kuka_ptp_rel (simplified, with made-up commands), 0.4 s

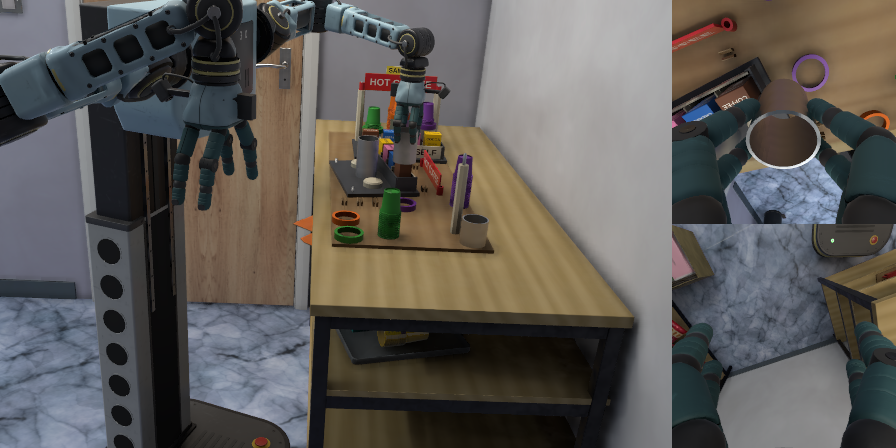R joints -47 80 73 124 99 -115 -63, 318 -410 309, 0 0 -100, 0 100 0, 112, tips 19 -66 131, 19 66 131, -19 66 131, -19 -66 131. L joints 41 97 -47 116 -88 82 -64, 370 429 179, 0 0 -100, 8 -100 0, 36, tips 19 26 130, 19 -27 131, -19 -30 131, -19 29 131. Torso joints 777. Base. Camera 750 -1176 619, -30 87 -39, 94 35 6

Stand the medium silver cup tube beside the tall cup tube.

L: PTP_REL {A1 1.94, A2 14.64, A3 -5.41, A4 0.75, A5 8.70, A6 -5.64, A7 8.91}
L: GRIP(21.7)
